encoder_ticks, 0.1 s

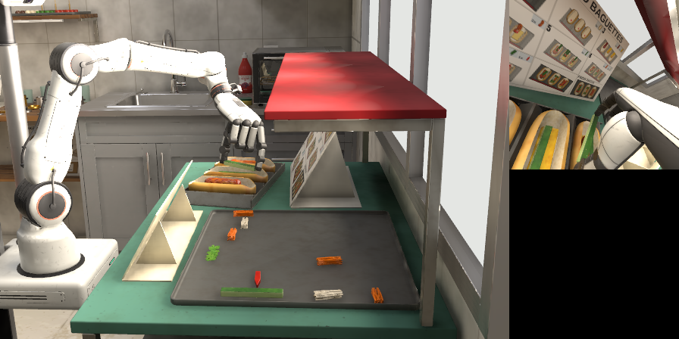R joints -42 13 89 -69 99 51, 545 253 101, -11 -16 -98, 81 -58 0, 78, tips 21 -2 177, 21 131 179, 9 64 90, -14 60 80, -31 60 72. Torso joints 341. Base. Camera 720 -1406 540, -8 96 -27, 100 8 -2
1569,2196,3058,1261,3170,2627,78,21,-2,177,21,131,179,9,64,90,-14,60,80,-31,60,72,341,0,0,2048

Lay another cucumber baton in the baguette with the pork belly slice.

1524,2227,3016,1277,3144,2608,63,21,4,178,21,125,179,9,64,90,-14,60,80,-31,60,72,341,0,0,2048
